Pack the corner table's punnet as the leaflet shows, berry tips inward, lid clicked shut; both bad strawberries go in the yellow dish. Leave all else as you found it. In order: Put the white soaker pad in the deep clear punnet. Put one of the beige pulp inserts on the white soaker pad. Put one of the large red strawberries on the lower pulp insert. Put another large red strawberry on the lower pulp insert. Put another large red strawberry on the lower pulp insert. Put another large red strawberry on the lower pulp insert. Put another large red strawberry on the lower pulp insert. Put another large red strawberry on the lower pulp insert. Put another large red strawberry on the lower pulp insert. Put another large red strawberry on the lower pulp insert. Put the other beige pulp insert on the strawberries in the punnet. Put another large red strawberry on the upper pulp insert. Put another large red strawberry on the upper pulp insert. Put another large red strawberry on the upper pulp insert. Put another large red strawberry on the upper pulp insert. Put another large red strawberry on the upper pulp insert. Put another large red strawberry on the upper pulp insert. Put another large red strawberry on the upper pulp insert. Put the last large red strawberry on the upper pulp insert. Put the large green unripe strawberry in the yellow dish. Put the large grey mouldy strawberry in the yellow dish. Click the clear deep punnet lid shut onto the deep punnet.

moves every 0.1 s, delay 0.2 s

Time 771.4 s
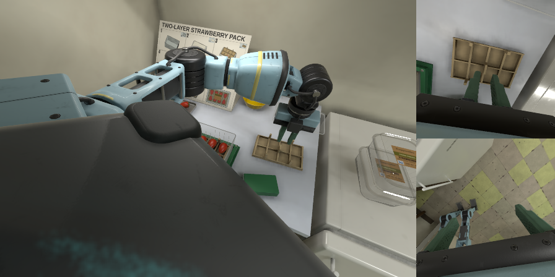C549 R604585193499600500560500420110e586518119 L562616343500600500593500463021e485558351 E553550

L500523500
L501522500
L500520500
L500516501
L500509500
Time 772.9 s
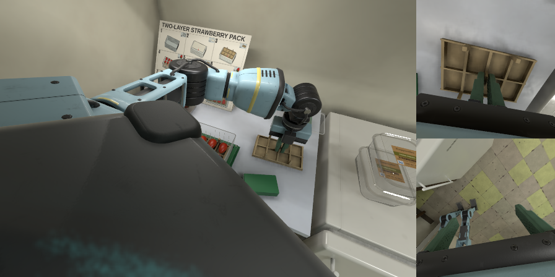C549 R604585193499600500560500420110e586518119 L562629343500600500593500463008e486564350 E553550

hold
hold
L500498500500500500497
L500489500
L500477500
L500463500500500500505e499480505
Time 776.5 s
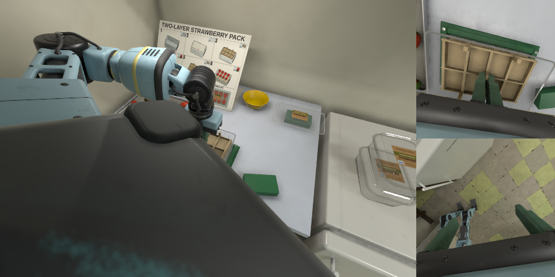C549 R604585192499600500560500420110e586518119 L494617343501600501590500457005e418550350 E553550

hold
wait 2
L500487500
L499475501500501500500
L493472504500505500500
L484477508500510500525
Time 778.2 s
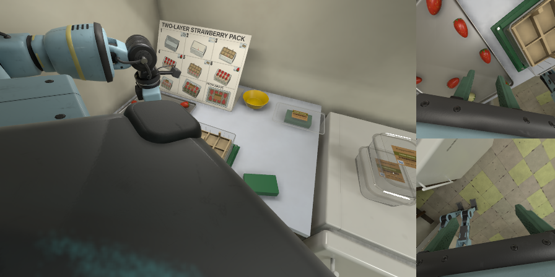C549 R604585193499600500560500420110e586518119 L453608366500600500519500402042e388539327 E553550

L462520521501526500500
L473514514501519501500
L485507507500510501500
L495502503
hold
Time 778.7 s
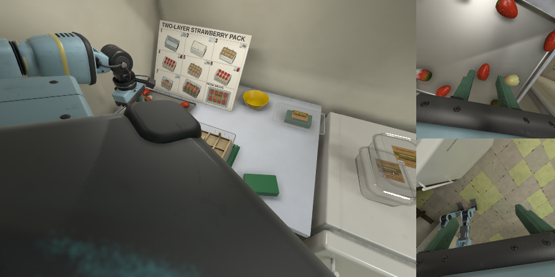C549 R604585193499600500560500420110e586518119 L430619379500600500467500405042e385537322 E553550

hold
L501510500500504500497
L502520500500506500500
L502522500500504500500
L501519500500502500497
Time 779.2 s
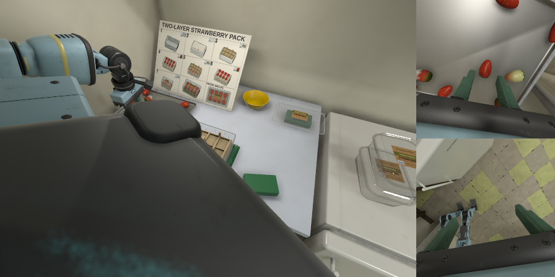C549 R604585193499600500560500420110e586518119 L430622379500600499463500407039e386538324 E553550

L500511500
L500504500500500500497
hold
L500500500500500500497
hold
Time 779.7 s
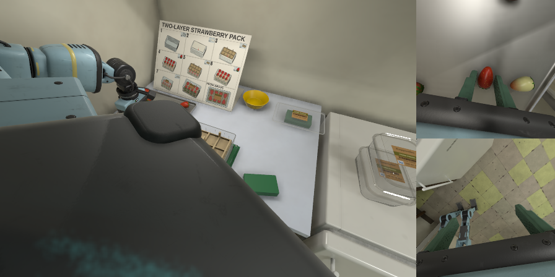C549 R604585193499600500560500420110e586518119 L430629379500600499461500408033e388538326 E553550

L500500500500500500497
hold
L500498499500500500497
L500489499e496502495
L500477500500500500497
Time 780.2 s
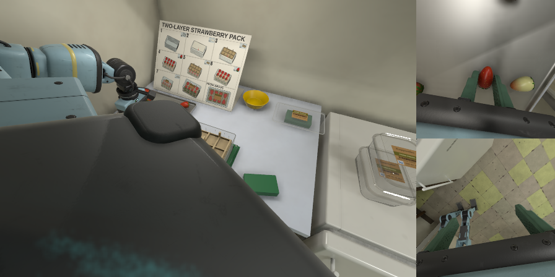C549 R604585193499600500560500420110e586518119 L430629379500600499461499408027e387538326 E553550

L502464499501501500500
L507458496500504500500
L519462491500510500500
L532472487499518500500e502501503
L543482482499525499500e507506511
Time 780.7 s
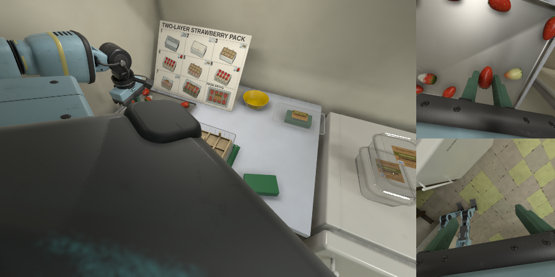C549 R604585193499600500560500420110e586518119 L433613378500600500457500410026e385536321 E553550

L550490479499529499500e510506516
L553494477500530499500e515505521
L553498476500530499500e521507525
L553500477500530499500
L553502477500530499500
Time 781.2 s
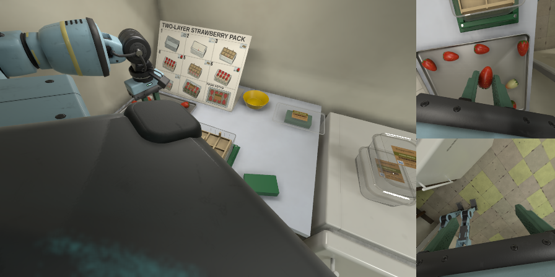C549 R604585193499600500560500420110e586518119 L457605367502600499419501441026e392540331 E553550

L554502477500530498500
L554502477500530498500
L553503476500530499500
L552503477501530499500
L551503478501529498500
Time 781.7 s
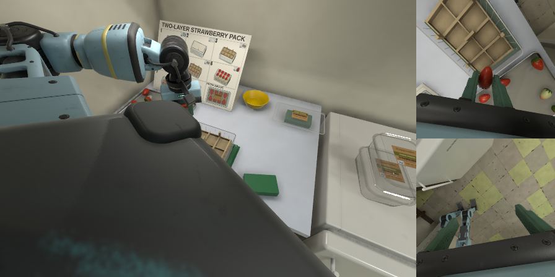C549 R604585192499600500560500420110e586518119 L486606354503600498400503495026e410545346 E553550

L547502479500526498500e545508519
L537502483500520499500
L525501489501514499500
L511501495500507499500
L503500499500502499500
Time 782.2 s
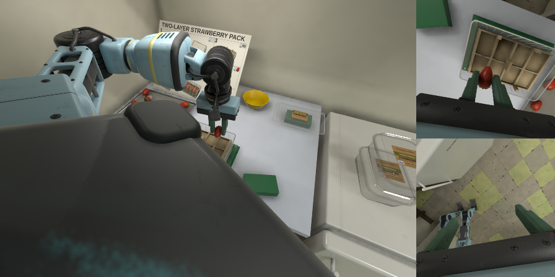C549 R604585192499600500560500420110e585518119 L509607344504600497409505540026e431550355 E553550

hold
hold
L500512501
L500523501
L499524501
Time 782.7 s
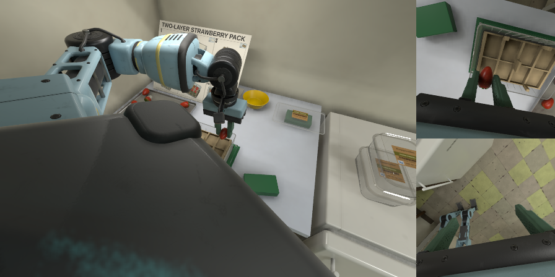C549 R604585192499600500560500420110e586518119 L511608343505600498410506544026e432550356 E553550

L500517500
L500509500
L500503500500500500504
hold
hold
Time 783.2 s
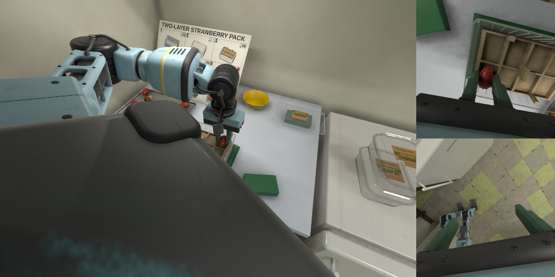C549 R604585192499600500560500420110e586518118 L511617343505600497410506544026e432553355 E553550

hold
L500489500
L499478500
L495474502
L488476505500501500509
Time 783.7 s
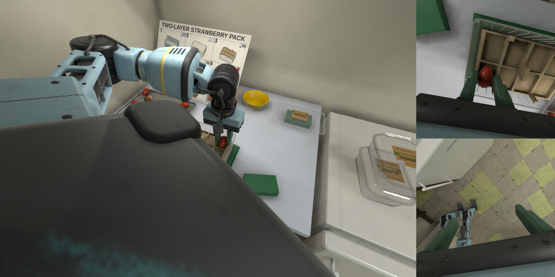C549 R604585192499600500560500420110e586518118 L511614343505600498410506544030e432551355 E553550

L476484512499502499500
L464494517499503499500
L455499521499504499500
L450500523499505499500
L449500524499505498500
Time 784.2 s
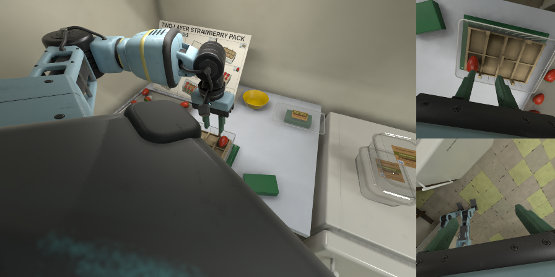C549 R604585192499600500560500420110e586518118 L499605349506600496412507547039e415546349 E553550

L449501524499504498500
L450505524499504499500e465492472
L453510522499504499500e473494475
L463520518499504499500
L473529512
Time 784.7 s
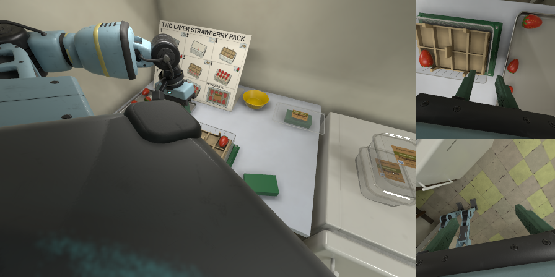C549 R604585193499600500560500420110e586518119 L472607362510599494417512554039e395541335 E553550

L486526508500501500500
L493521504
L497512501
L499504500
hold
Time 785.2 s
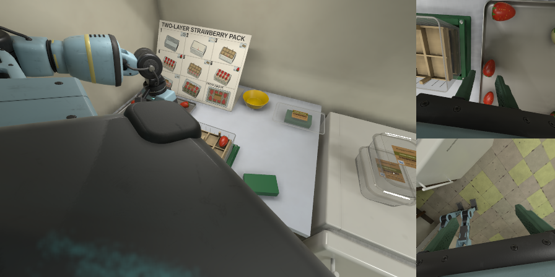C549 R604585192499600500560500420110e585518118 L461619367510599492418513556039e393540333 E553550

hold
L500510500500504500497
L500519501500508500500
L500522501500506500500
L500519500
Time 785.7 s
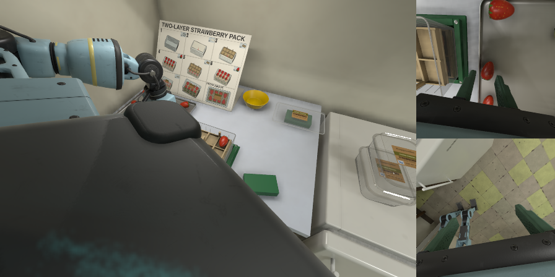C549 R604585192499600500560500420110e586518119 L461623367510599491422513561036e395540334 E553550

L499512499
L500504500
hold
L501500500501500500497
hold
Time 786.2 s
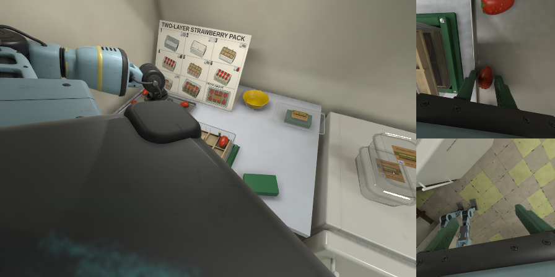C549 R604585192499600500560500420110e586518118 L461629367510599491423513562036e396541336 E553550

L500499500500500500497
hold
L500500500500500500497
hold
L500500500500500500497
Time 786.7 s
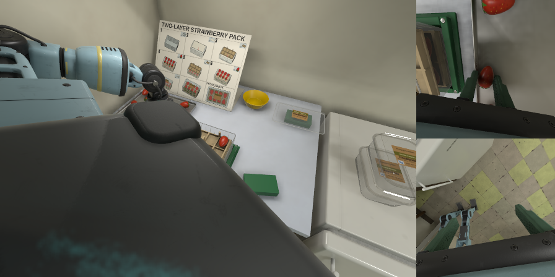C549 R604585192499600500560500420110e586518118 L461629367510599492423513562028e396541335 E553550

hold
L500499500500500500497
L500490500
L500478500500500500497
L500465500e491498491
L503457498e491499491
L512460494500498501500e498500498
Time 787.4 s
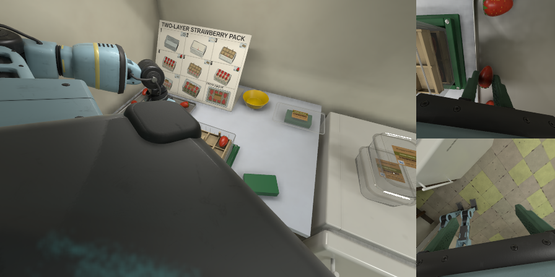C549 R604585192499600500560500420110e586518118 L461622367510599492423512562026e394540333 E553550

L523469489500496502500
L536480483501494503500
L545489479502493503500
L549498477502492504500
L549503477502492504500
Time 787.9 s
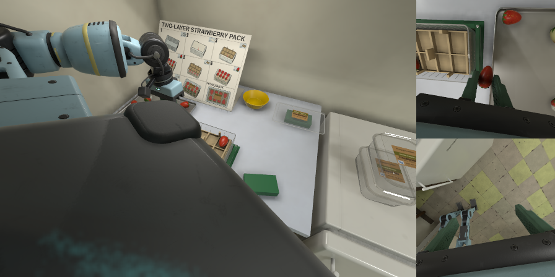C549 R604585192499600500560500420110e586518119 L473605361507600494418509557026e399542339 E553550

L548505478502493503500
L544505480502493502500
L533504484502494502500
L522502489e525504510
L511501494500499500500e513498505
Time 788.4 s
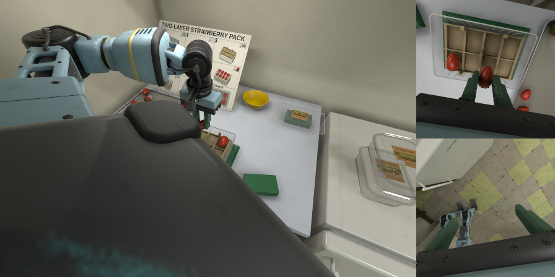C549 R604585192499600500560500420110e585518118 L498607350501600499411501546026e422549352 E553550

L503500498500499500500e504497502
Le500501500
hold
hold
L500513500
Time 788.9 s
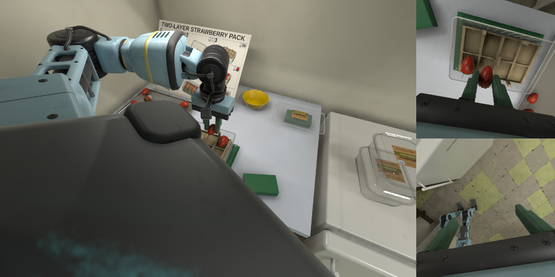C549 R604585193499600500560500420110e586518119 L502607348500600500410500543026e425549353 E553550

L500524500
L500525500
L500518500
L500509500
L500503500500500500504
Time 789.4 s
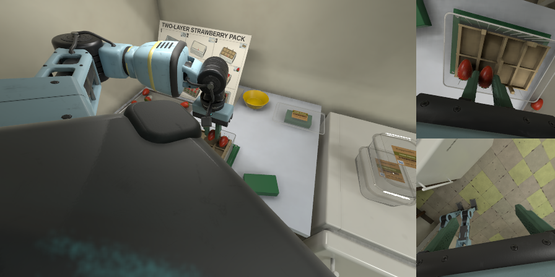C549 R604585193499600500560500420110e586518119 L502616348500600500410500543026e426551353 E553550

hold
hold
hold
hold
hold
L500488500
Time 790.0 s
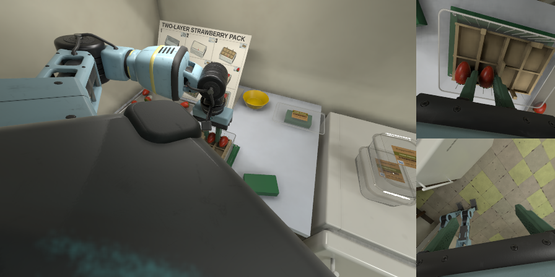C549 R604585193499600500560500420110e586518119 L502617348500600500410500543030e426551354 E553550

L499477501
L496473504
L492476510500501500512
L482485522500503500500
L473494533500504500500
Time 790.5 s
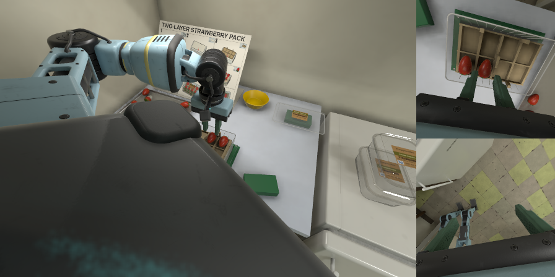C549 R604585193499600500560500420110e586518119 L501608349500600500410500544030e424549353 E553550

L467501541500504500500
L465505544500505500500
L464511544500505501500
L465517543501505501500
L468522540501504500500
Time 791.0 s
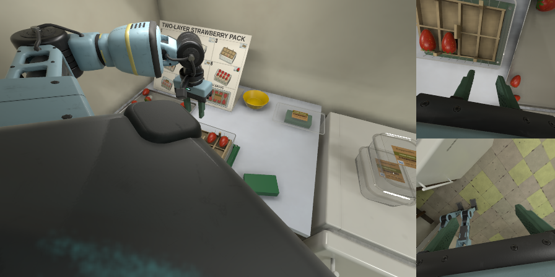C549 R604585193499600500560500420110e586518119 L483608371500600499414500552042e411545347 E553550

L472524536501504500500
L478521527
L486515517500502500500
L494508508
hold
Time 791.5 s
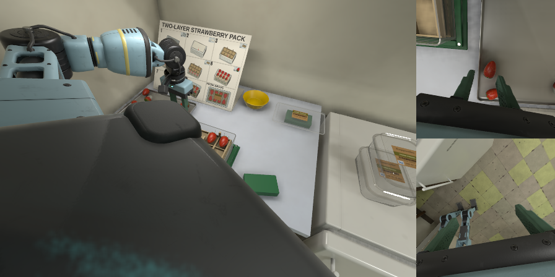C549 R604585193499600500560500420110e586518118 L470619388500600500418500557042e408545345 E553550

L500500500
hold
L500501500500501500497
L499509500500504500500
L499519499500506501497
L500522500500505500500
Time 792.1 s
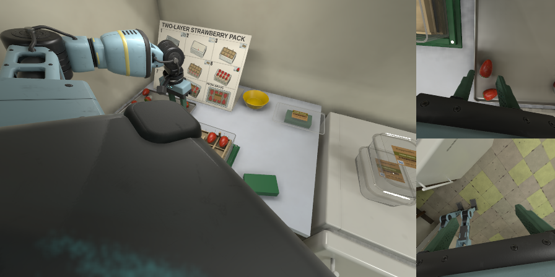C549 R604585193499600500560500420110e586518119 L470620388500600500419500558039e409546345 E553550

L500519500500502500497
L500511500
L500504500501500500497
hold
L499500500500500500497
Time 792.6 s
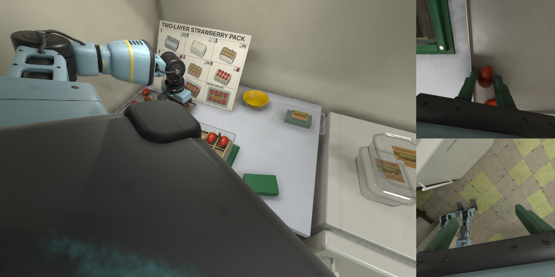C549 R604585193499600500560500420110e586518119 L469629388500600500422500562031e410547346 E553550

L500500500
L500498500500500500497
L500487500
L500473499500500500497
L502458497
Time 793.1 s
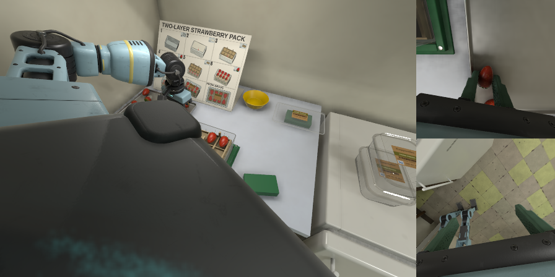C549 R604585193499600500560500420110e586518119 L469628388500600500422500563027e410547346 E553550

L505450493500499500500
L512457481500496500500
L521471468499494500500
L529486457499492500500
L534496450500491500500
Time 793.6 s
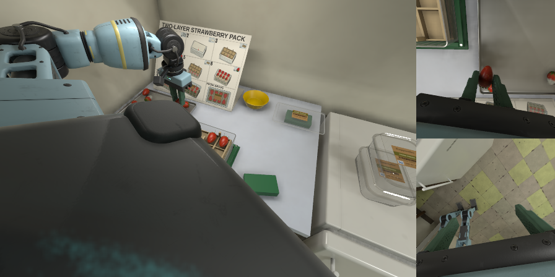C549 R604585193499600500560500420110e586518119 L473607382500600500420500560026e407543344 E553550

L534502449500491500500
L532506452499491500500
L525507463499493500500
L517507474499496499500e514503508
L508505487499498499500
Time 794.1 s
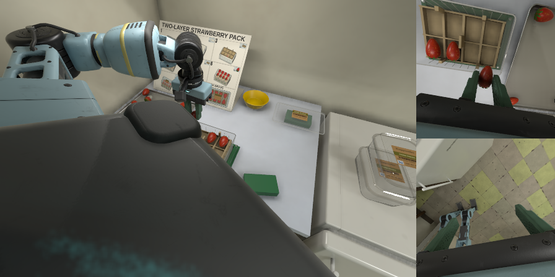C549 R604585193499600500560500420110e586518119 L490606357499600500411499546026e414547349 E553550

L503501496
hold
L500500501500500500500
L500502501
L500513500
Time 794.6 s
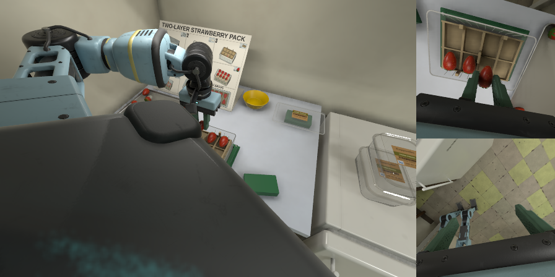C549 R604585193499600500560500420110e586518119 L493607352500600500410500544026e416547349 E553550

L500523499
L500524499
L501518500
L501510500
L500503500500500500504
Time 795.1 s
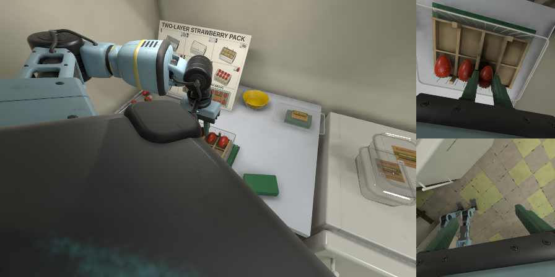C549 R604585193499600500560500420110e586518119 L493617352500600500410500544026e417549350 E553550

hold
hold
hold
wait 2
L500488500
L499476501500499500500
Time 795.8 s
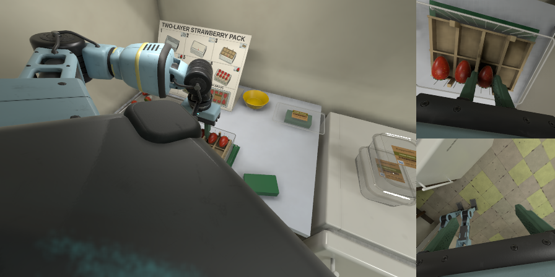C549 R604585193499600500560500420110e586518119 L493617352500600500410500544030e417549350 E553550

L497473506500493500500
L495478513500484500512
L492488524500472500500
L489498532500463500500
L487503535500459500500
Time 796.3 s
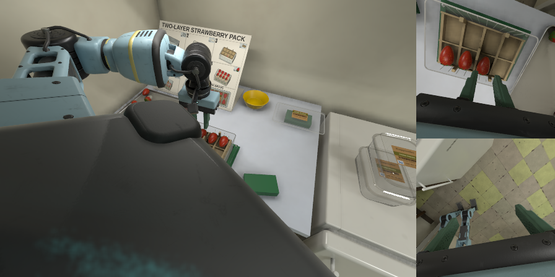C549 R604585193499600500560500420110e586518119 L492607355500600500406500533035e415547349 E553550

L487504535500459500500
L487505535500459500500
L487506536500458499500
L487507536501459499500
L487508535501459500500
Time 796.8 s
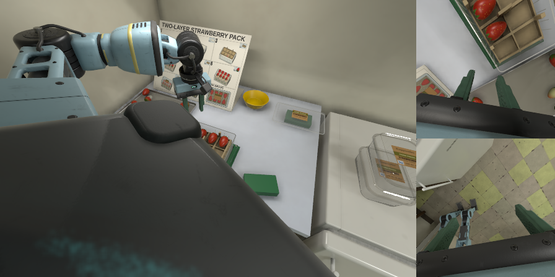C549 R604585193499600500560500420110e586518119 L486608373500600499408499460042e413546348 E553550

L487510535500459500500
L487512535500458500500
L487514535500459500500
L488515534501460500500e513502507
L490514529501466500500
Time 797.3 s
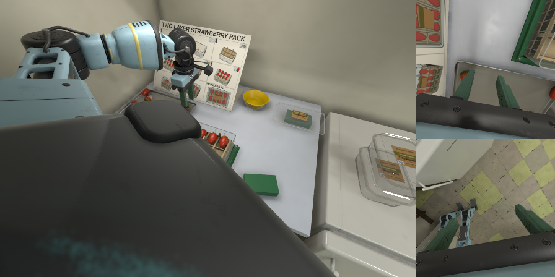C549 R604585193499600500560500420110e586518119 L478614394500600499471499404042e417548350 E553550

L492510522501474500500
L495508511500486500500
L499502504
hold
L500500500501500500500
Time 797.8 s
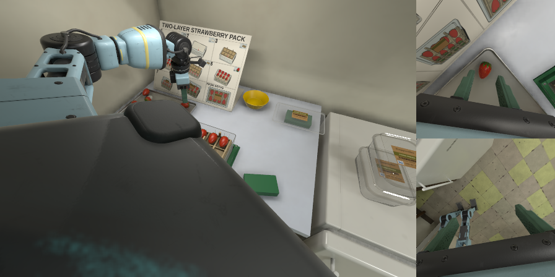C549 R604585193499600500560500420110e586518119 L474620406500600499518499402042e421550352 E553550

L500500500
hold
L500501500500501500497
L500510500500506500497
L500519500500511500500
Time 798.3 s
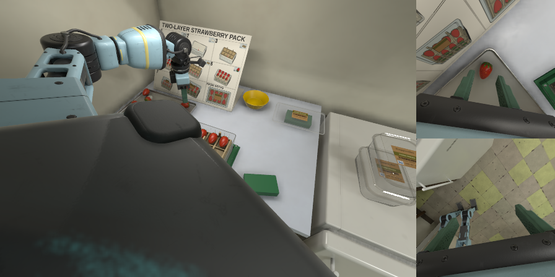C549 R604585193499600500560500420110e586518119 L474620406500600500518500402042e421550352 E553550

L500522500500509500500
L500520500500503500497
L500512500
L500504500500500500497
hold
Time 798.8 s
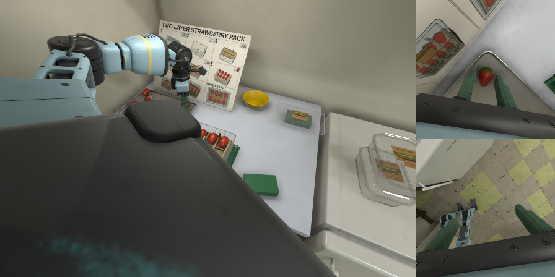C549 R604585193499600500560500420110e586518119 L474629406500600500507500400036e423552352 E553550

L500500500500500500497
hold
L500500500500500500497
hold
L500498500500500500497
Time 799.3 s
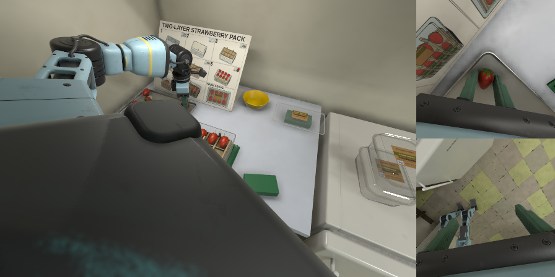C549 R604585193499600500560500420110e586518119 L474629406500600500507500400028e423552352 E553550

L500488500
L500475499500500500497
L501461498500499500500
L501452495500496500500
L504456483500490500500
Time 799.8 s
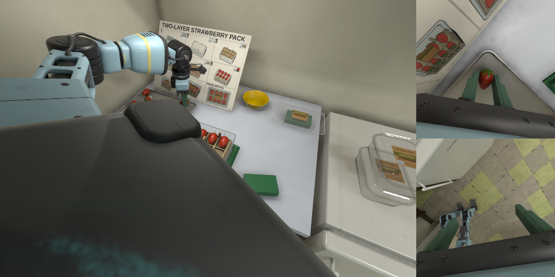C549 R604585193499600500560500420110e586518119 L474622406500600500507500400026e421550352 E553550

L506468470500482501500
L509483457500474501500
L512494447501467501500
L513500442501465501500
L513501442501465501500
